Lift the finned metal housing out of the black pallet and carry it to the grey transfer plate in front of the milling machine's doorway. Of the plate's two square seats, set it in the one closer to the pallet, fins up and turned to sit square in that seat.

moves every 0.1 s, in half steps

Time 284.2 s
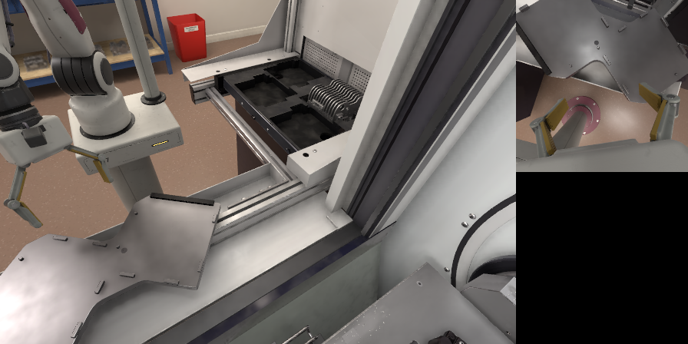C547 R404616336523593472450487414144

hold
R511496509501498498500
R529492524503494497500
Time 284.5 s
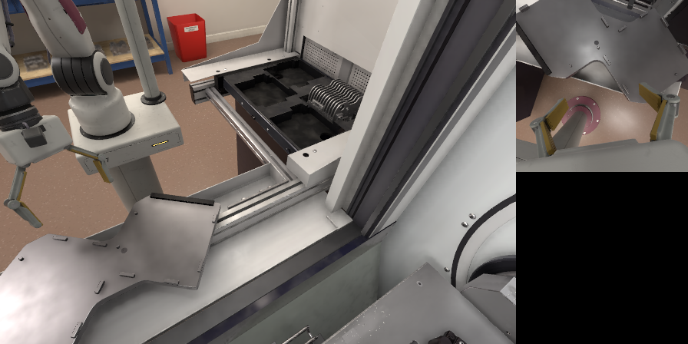C547 R404616336523593473450487414144

R552486541507488494500
R570482555510484493500
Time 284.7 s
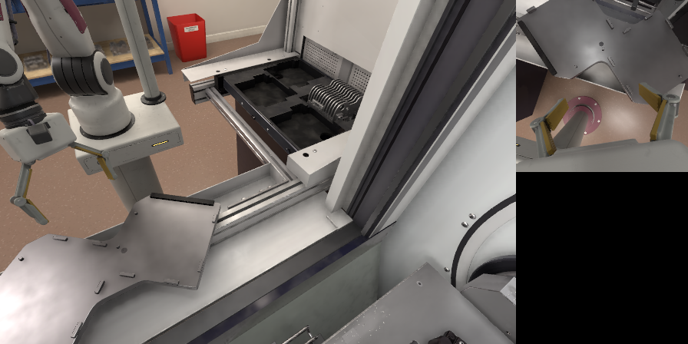C547 R407615339525593474452489413144

R587480570510480491500
R602478581513476490500
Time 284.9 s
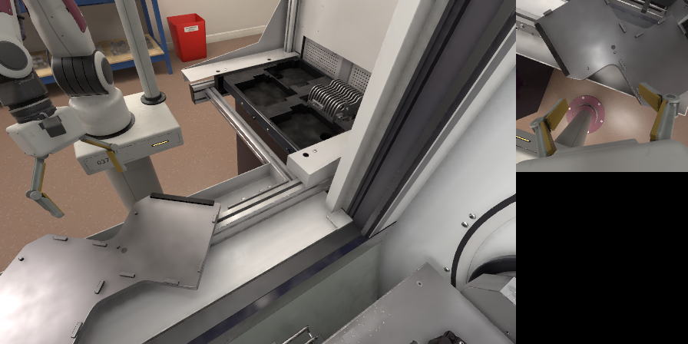C547 R413613343528593478456492411144

R613476590513472490500
R620476595513470490500
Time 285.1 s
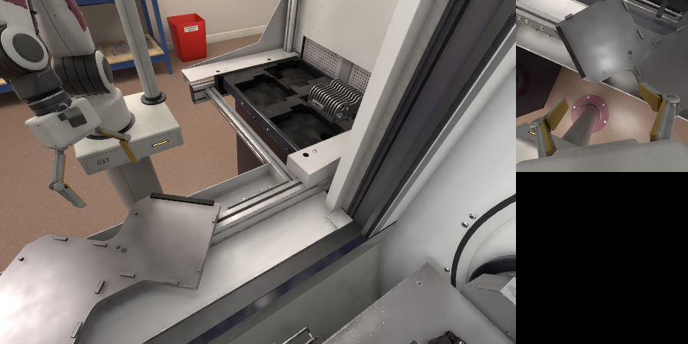C547 R421612350531594482461495408144

R621476598511470490500
R622478599511470490500
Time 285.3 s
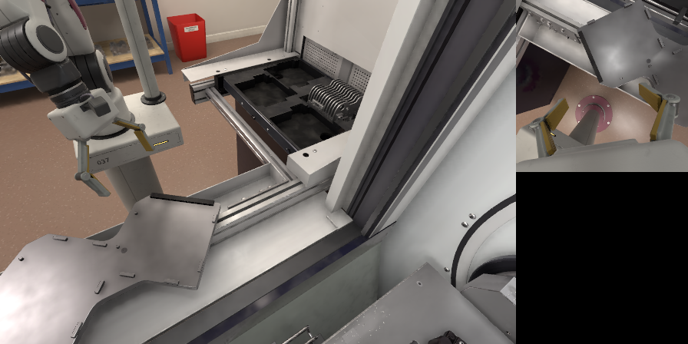C547 R430610357534593487468499405144

R622478600509470489500
R624480599509470489500
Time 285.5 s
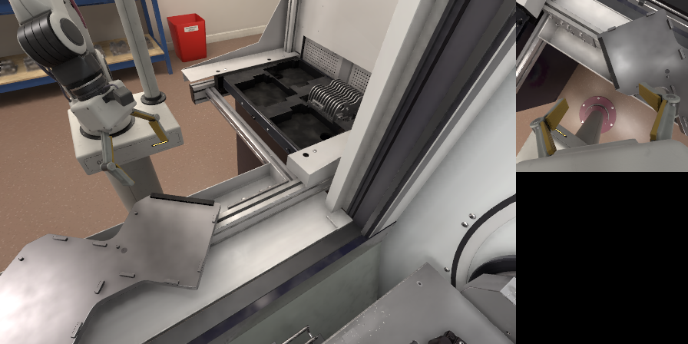C547 R439609364536593492476501403144

R623480601509470489500
R623482601509470489500
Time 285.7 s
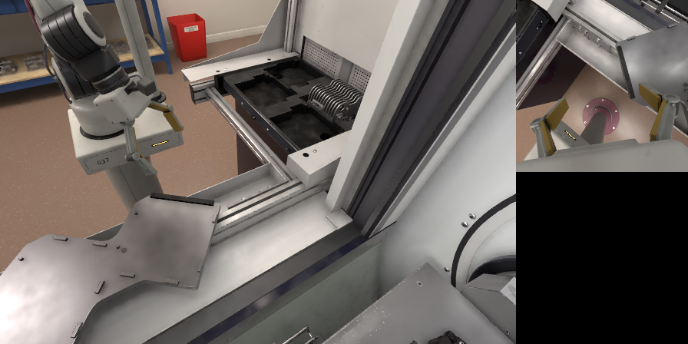C547 R449607371539592497483504402144

R623484601509470489500
R623486601508472488500
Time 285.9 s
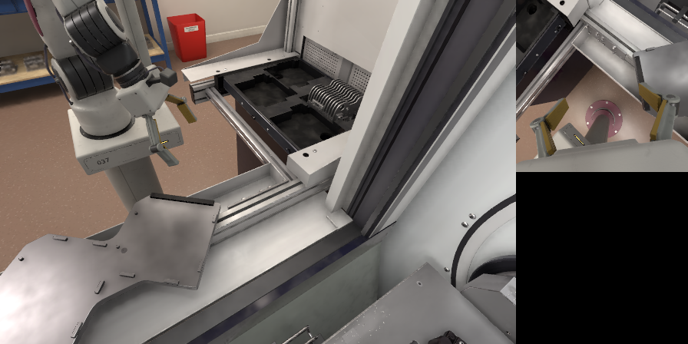C547 R458606379541591502491506401144

R624486599507472490500
R624486599507474490500
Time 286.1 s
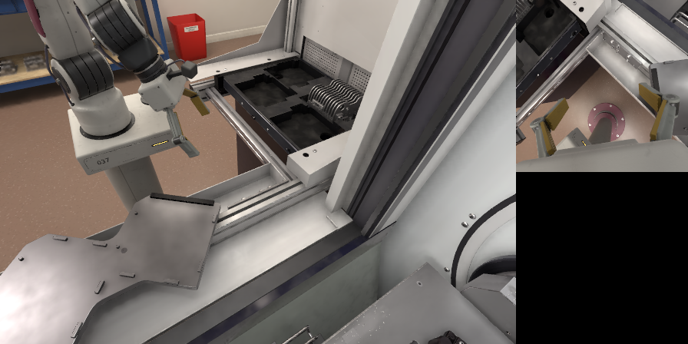C547 R467605386542590506498507400144

R624488599507474490500
R624490599505474489500
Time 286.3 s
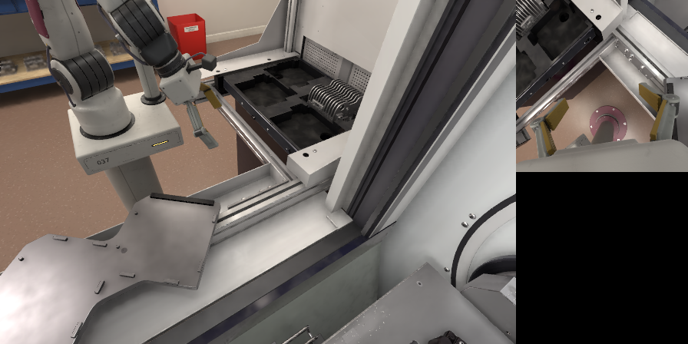C547 R474604392543590509503508400144

R626492600505476489500
R626492600503476488500
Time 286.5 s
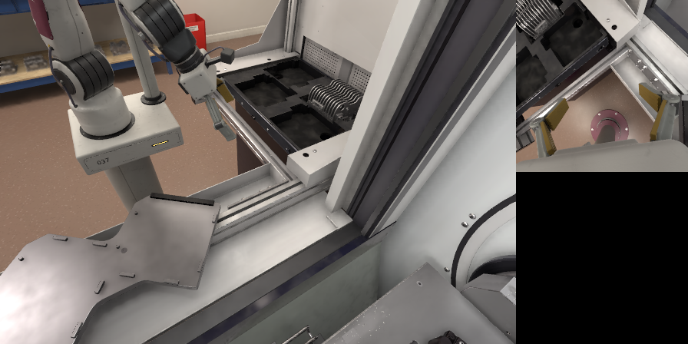C547 R486603401545588513511509401144

R626492600503478488500
R624494599503478488500
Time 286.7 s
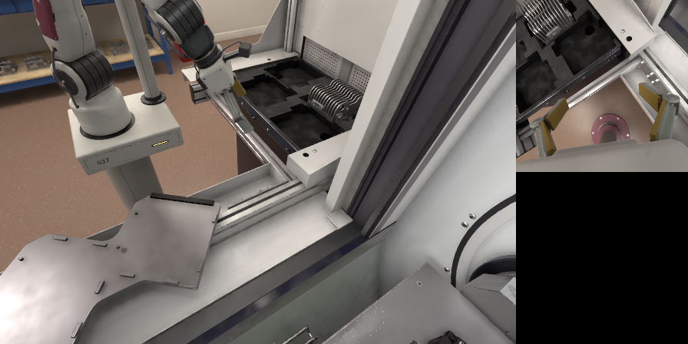C547 R495603408546587516518509402144

R624494599503478488500
R626496600503480488500
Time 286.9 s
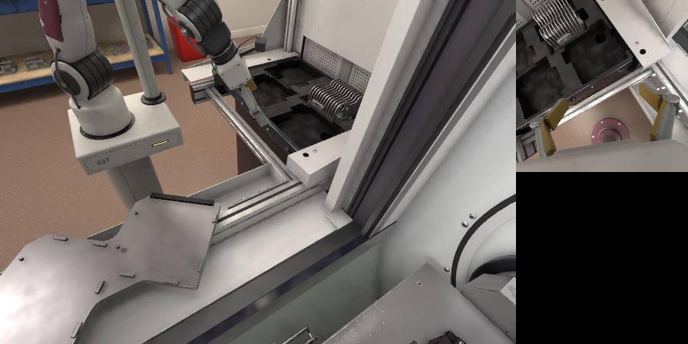C547 R504603416547586519523509403144

R626498600501480487500
R627500598501480487500
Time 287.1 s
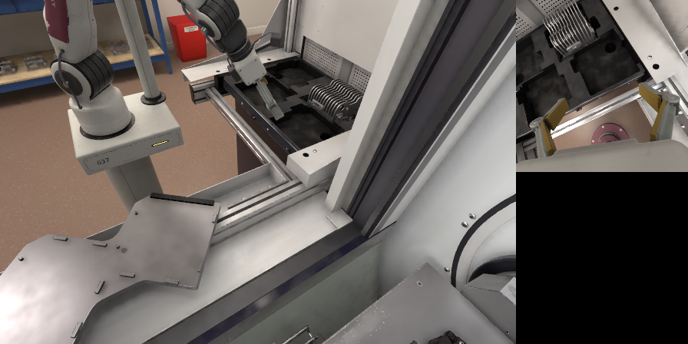C547 R514602423548585522528509405144

R627502598500480485500
R628502597500480485500
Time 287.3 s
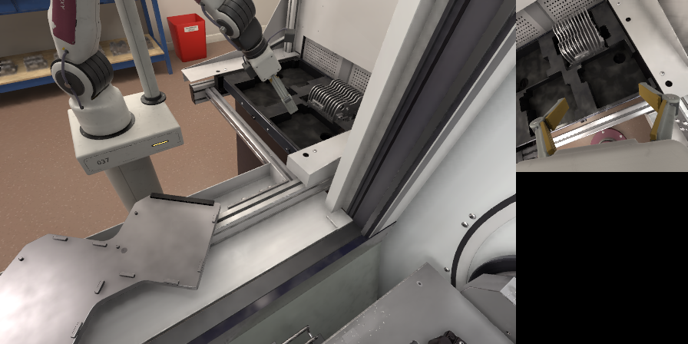C547 R523603430549584525534508406144

R628504597501482483500
R628506597501484483500
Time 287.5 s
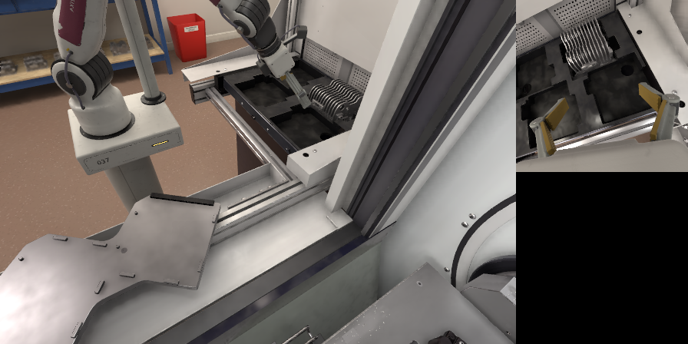C547 R532603438551582527539506408144

R625510593501484483500
R621512591501486483500
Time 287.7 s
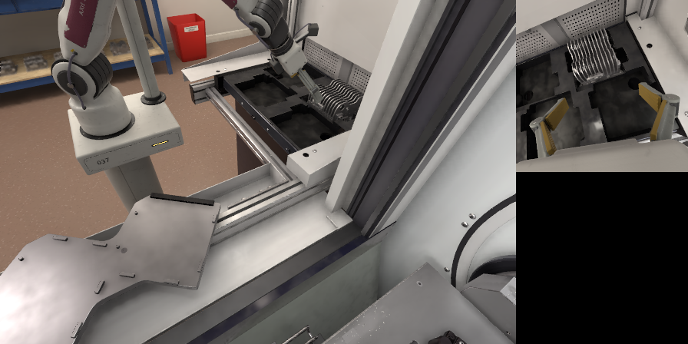C547 R542603445553580529543505410144

R612516583500486485500
R602518572500488485500
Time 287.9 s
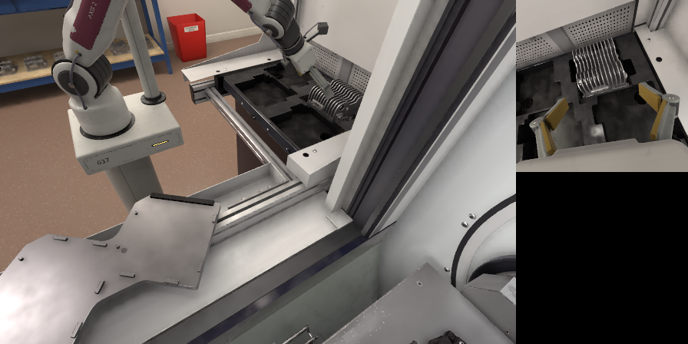C547 R548604450554578531545504411144

R586518558499490487500
R571518547500490489500
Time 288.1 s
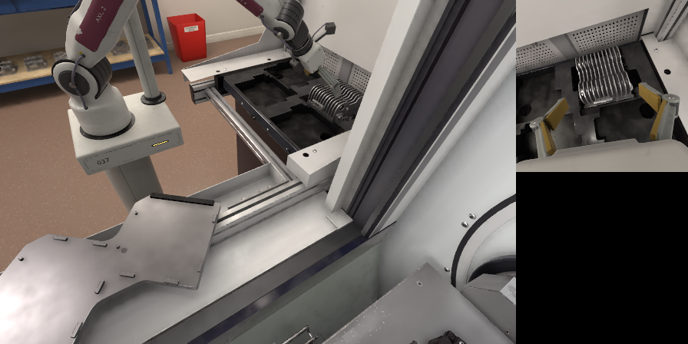C547 R557606456556576533549502413144

R551514532
R531510518
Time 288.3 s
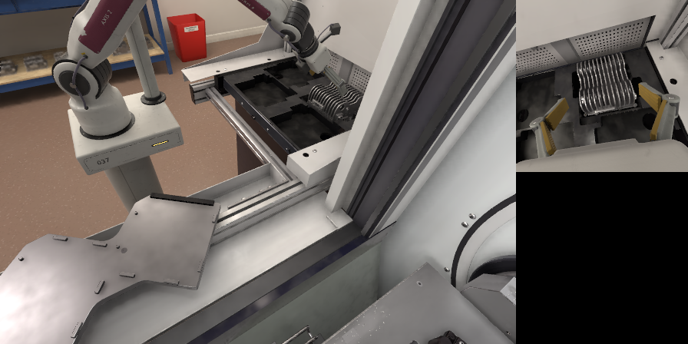C547 R562607459556575534551500414144

R516504509
hold
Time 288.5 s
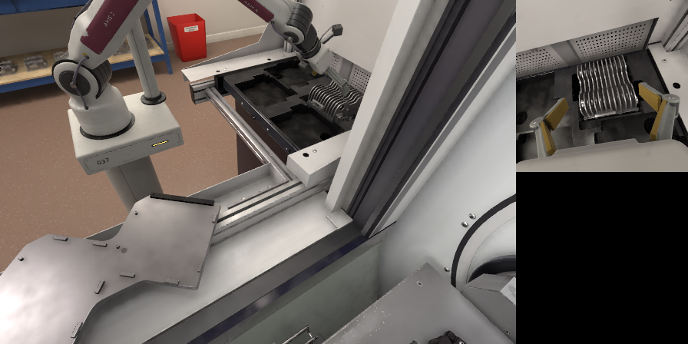C547 R564608460557575534552500414144

hold
hold
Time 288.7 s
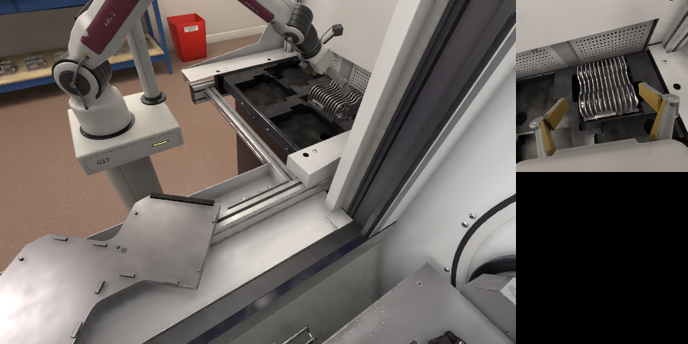C547 R564608460557575534552500414144

R503502499
R511510500
R521520503
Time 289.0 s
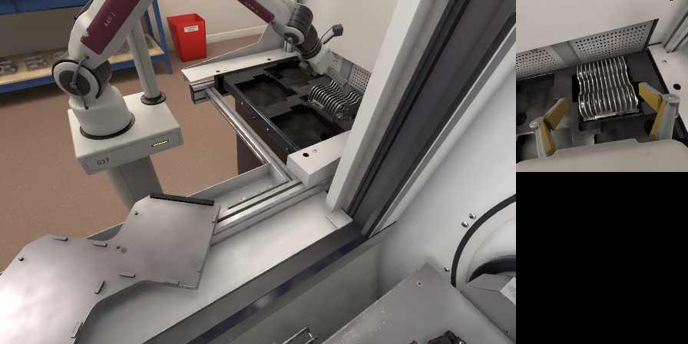C547 R564608460557575534552500414144

R533534510
R541546516
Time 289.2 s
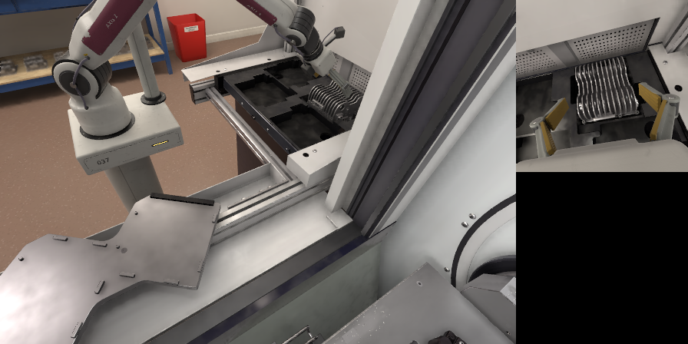C547 R566610461557575534552500414144

R547554523
R548556526
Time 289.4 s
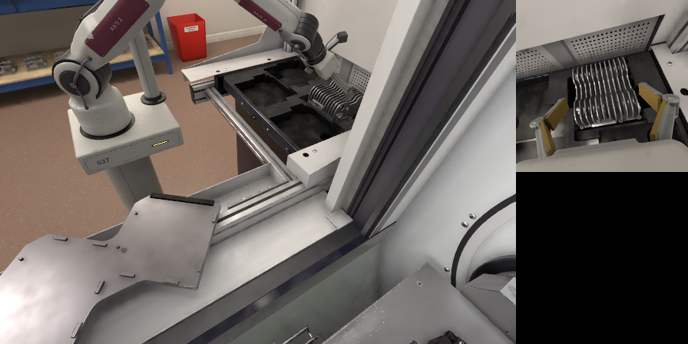C547 R569613462557575535552500414144

R544552524
R539546522
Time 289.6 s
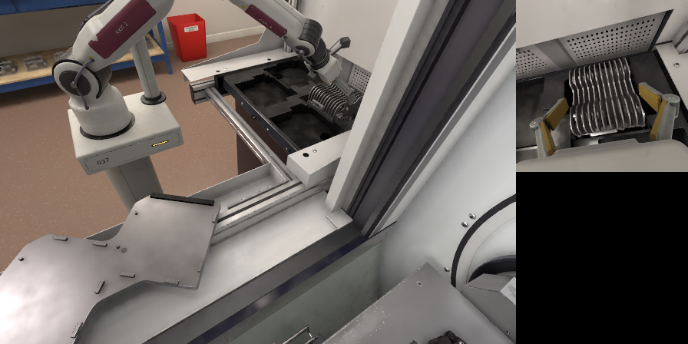C547 R573618464557575534552500414144

R529536518
R520526513
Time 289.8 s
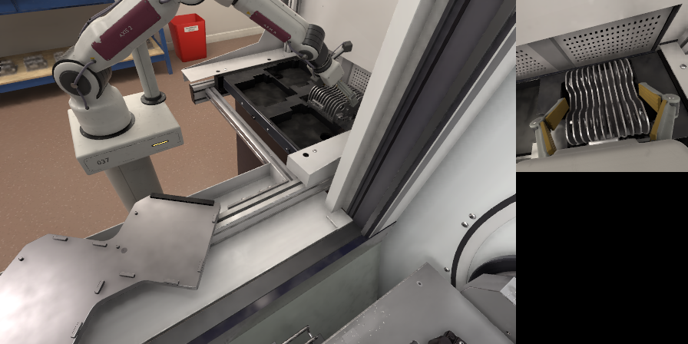C547 R576621466557575534552500414144

hold
R506506505
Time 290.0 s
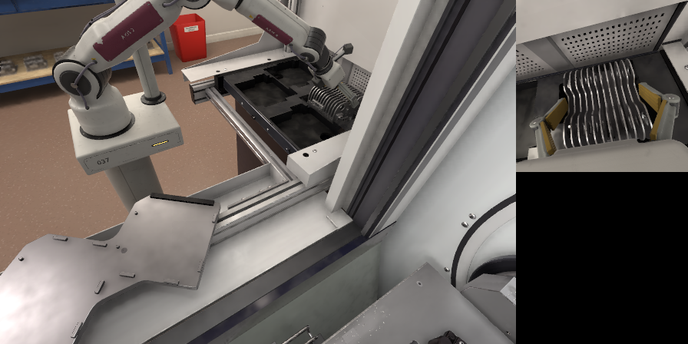C547 R577623467557575534552500414144

hold
hold
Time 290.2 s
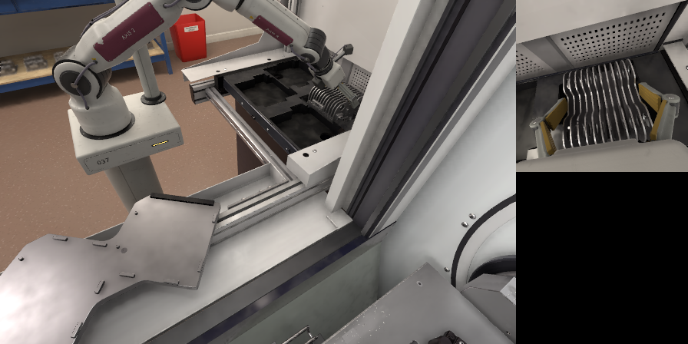C547 R577623467557575534552500414144

R500500500
hold
R500500500500500500460
R500500500500500500460
R500500500500500500460
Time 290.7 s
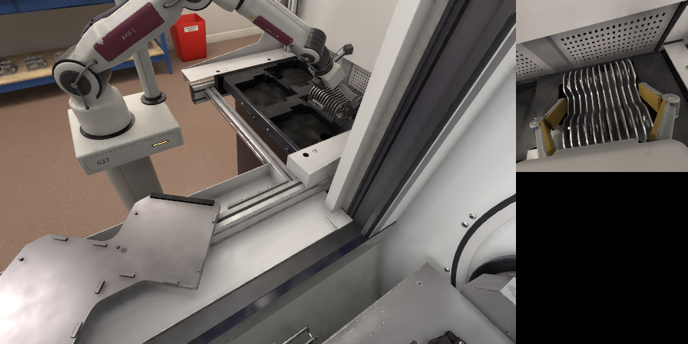C547 R577623467557575534552500414144

hold
hold
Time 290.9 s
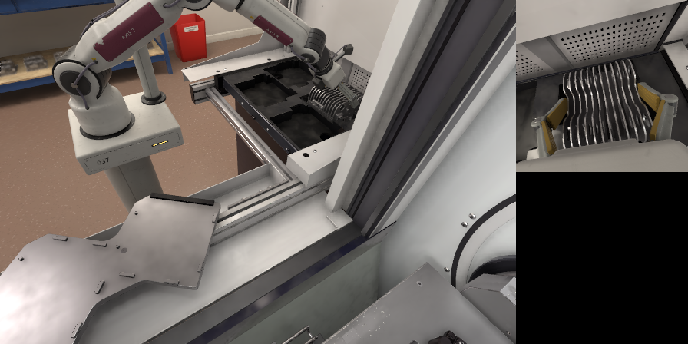C547 R577623467557575534552500414142

R501500498499500497460
R501500498499500497490
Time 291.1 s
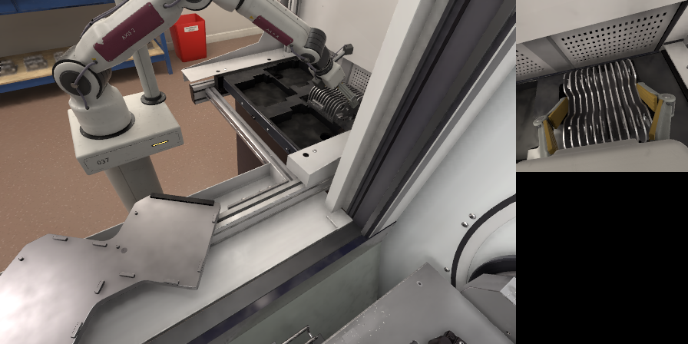C547 R577623467557575535552500414138

R501492498498500499490
R501482498498500499490
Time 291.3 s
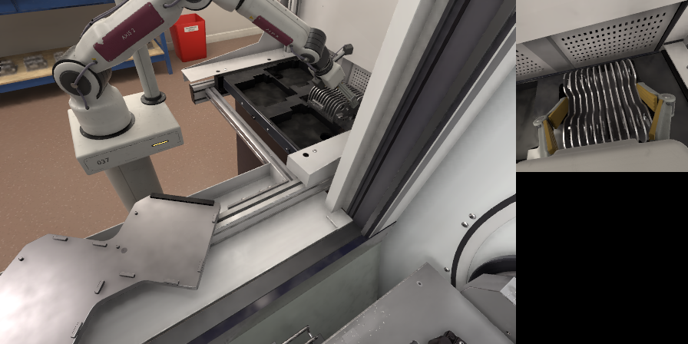C547 R577623467557575535552500414138

R501466498
R501446498
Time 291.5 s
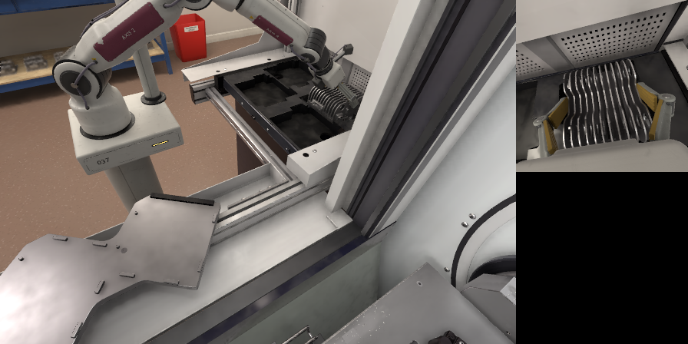C547 R577623467557575534552500414138

R500424500501500498500
R494408495
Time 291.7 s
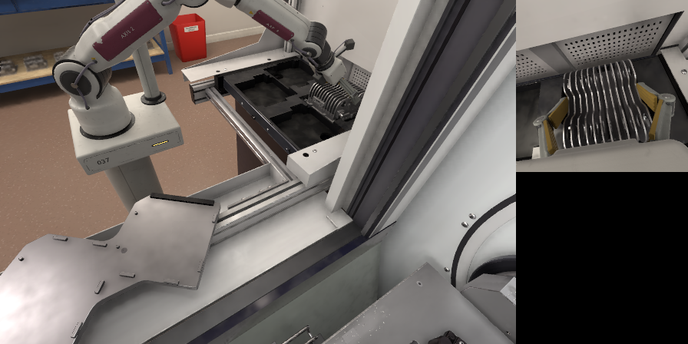C547 R577618467557575534552500414138

R476404485
R456404471
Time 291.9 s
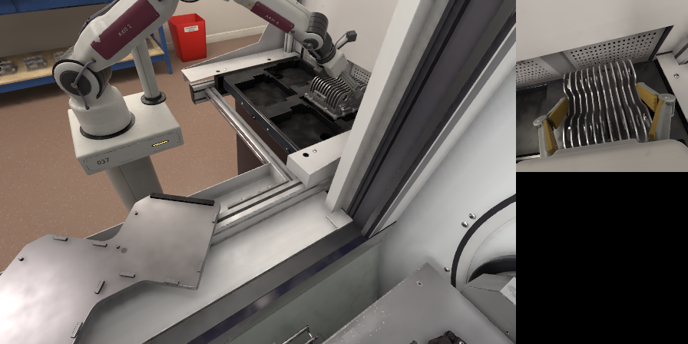C547 R577612466557574535552500414138

R427420457500502500500
R405434442499506502500
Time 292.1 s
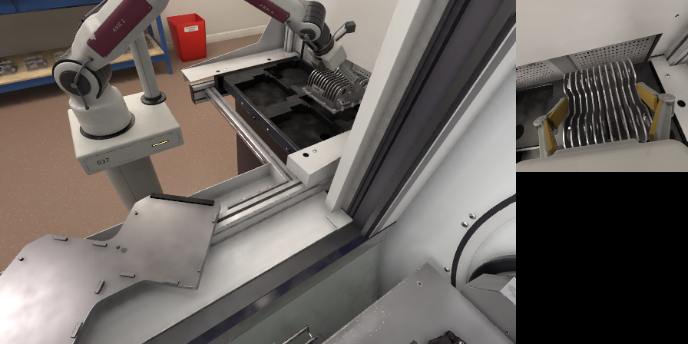C547 R572605464558574534552500414138

R387448430499514502500
R377460418502522501500
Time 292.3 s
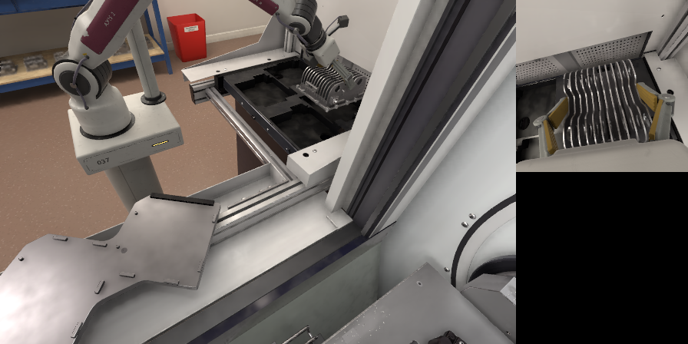C547 R565601459558574533549500413138

R375468411503532499500
R377474403505538498500
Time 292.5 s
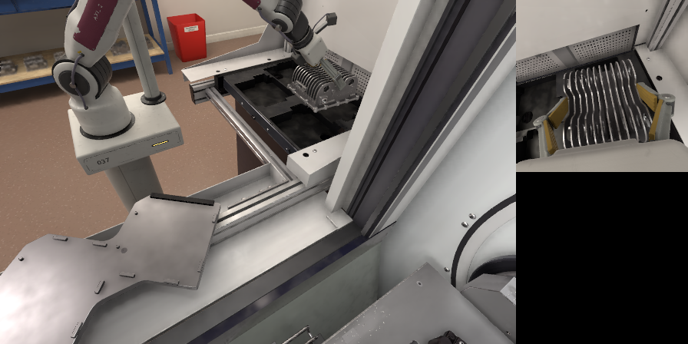C547 R556599453561574529543500410138

R383480399503544497500
R391484396504546495500
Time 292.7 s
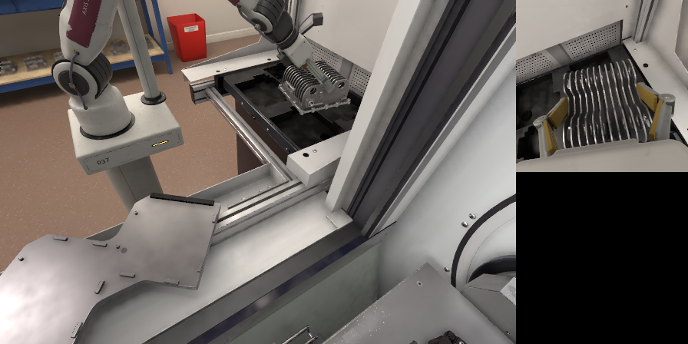C547 R547597446565572523533501406138

R402488401502548495500
R414490404502546496500
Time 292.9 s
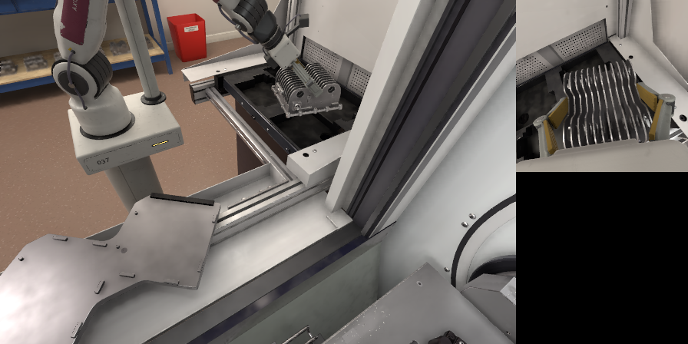C547 R539596438569571515521501402138

R420492409502548496500
R423494407501548498500
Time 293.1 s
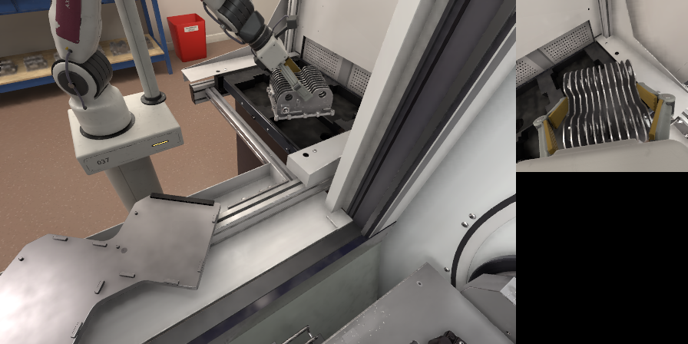C547 R533595431571570507509501400138

R426496406501552498500
R425496403500552500500
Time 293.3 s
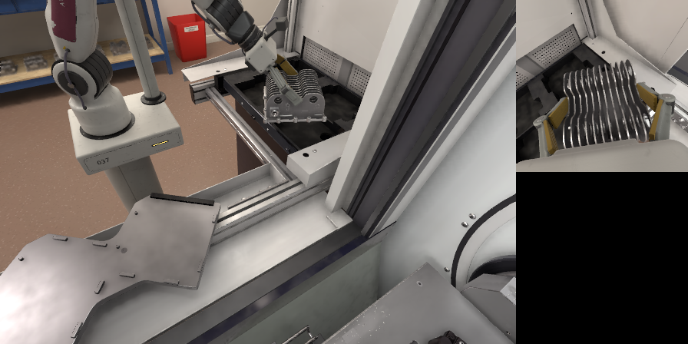C547 R528595425572570498496502400138

R426498401499552502500
R424500400500552504500
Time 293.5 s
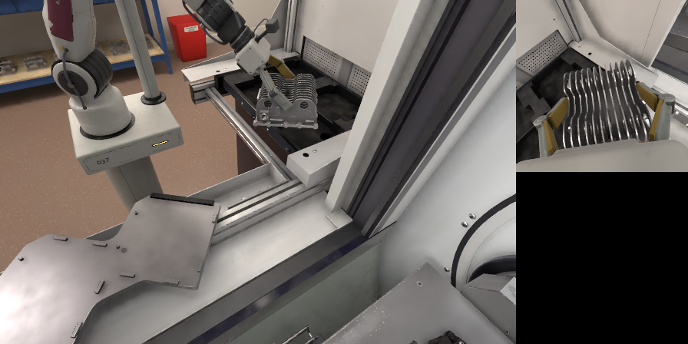C547 R523594418571569489483502402138

R422500399499554506500
R425498403501552507500
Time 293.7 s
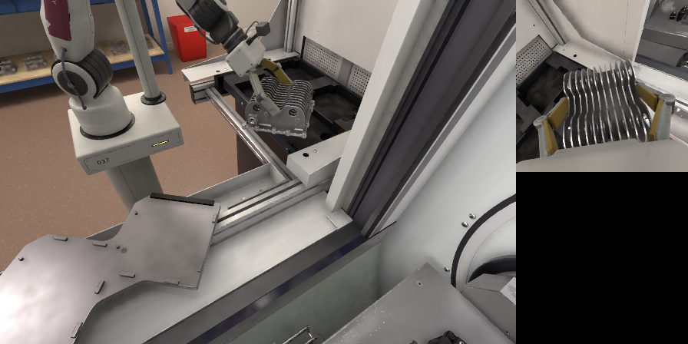C547 R517595410568570479469502405138

R425498403501552507500
R427498404501552507500
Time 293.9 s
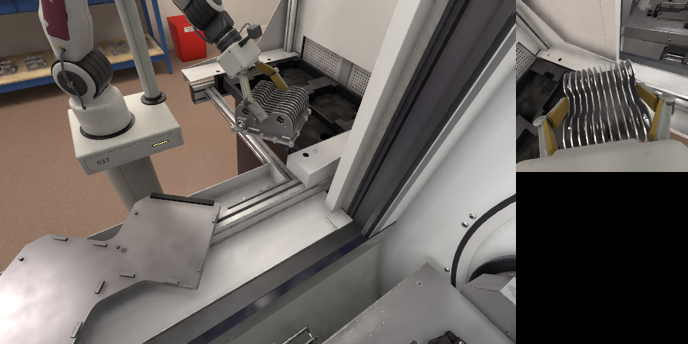C547 R511595403563571470456501410138

R426498401502552505500
R426498401502550505500
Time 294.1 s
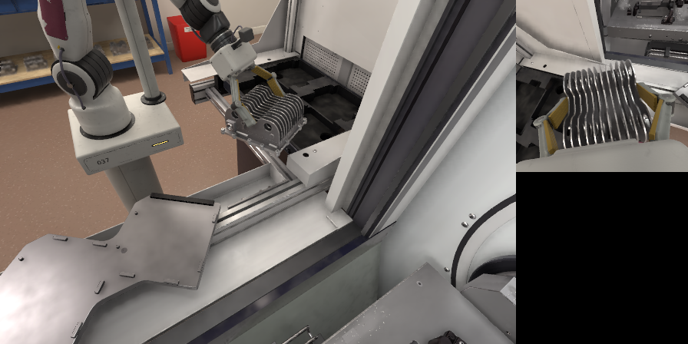C547 R506595395557573462444501417138

R426496401502550505500
R426496401502550505500
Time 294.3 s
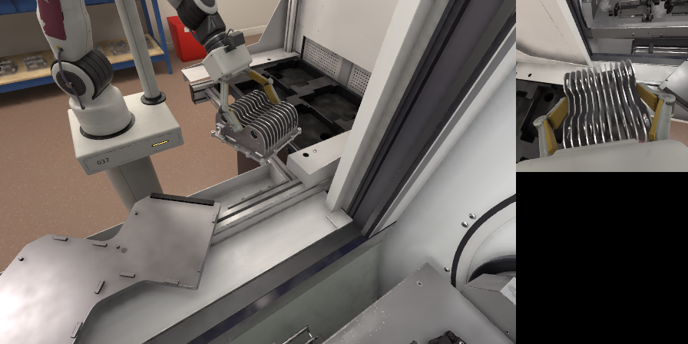C547 R500595388551574456434500425138

R426496401503550503500
R426498401501550503500
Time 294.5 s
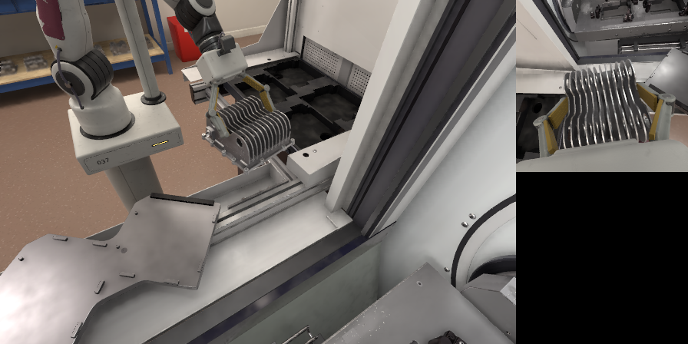C547 R495595380544574450425500434138

R426498401501550503500
R426498401501552503500
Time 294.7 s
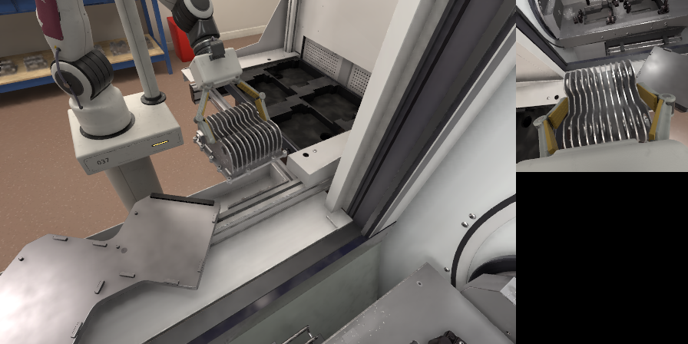C547 R489595373537575445417500445138

R424498400502552501500
R422498399500552500500
